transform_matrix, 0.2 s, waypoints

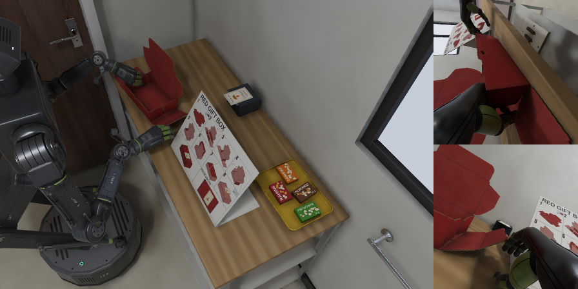R 463 -63 41, 60 28 -75, 77 6 64, 43, tips 15 18 124, 21 75 125, 4 77 125, -12 78 122, -27 79 109. L 488 309 31, 73 18 -66, -23 97 0, 0, tips 16 -43 124, 16 -54 125, 7 -45 63, -10 -43 56, -22 -42 51. Base. Camera 234 -984 1188, 29 54 -79, 90 -44 3
right matrix: -0.220 0.767 0.603 0.463 0.959 0.059 0.276 -0.063 0.176 0.639 -0.749 0.041; gripper: 0.043; thumb: 0.015 0.018 0.124; index: 0.021 0.075 0.125; middle: 0.004 0.077 0.125; ring: -0.012 0.078 0.122; little: -0.027 0.079 0.109
left matrix: -0.640 -0.234 0.732 0.488 -0.152 0.972 0.177 0.309 -0.753 0.002 -0.658 0.031; gripper: 0.000; thumb: 0.016 -0.043 0.124; index: 0.016 -0.054 0.125; middle: 0.007 -0.045 0.063; ring: -0.010 -0.043 0.056; little: -0.022 -0.042 0.051
base: 0.000 0.000 0.000

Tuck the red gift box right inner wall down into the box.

right matrix: -0.313 0.742 0.593 0.472 0.927 0.102 0.361 -0.040 0.208 0.662 -0.720 0.037; gripper: 0.045; thumb: 0.015 0.017 0.125; index: 0.021 0.077 0.125; middle: 0.004 0.078 0.125; ring: -0.012 0.079 0.122; little: -0.027 0.080 0.109
left matrix: -0.652 -0.232 0.722 0.487 -0.155 0.973 0.172 0.309 -0.742 0.000 -0.670 0.025; gripper: 0.001; thumb: 0.021 -0.068 0.111; index: 0.022 -0.027 0.111
base: 0.000 0.000 -0.001
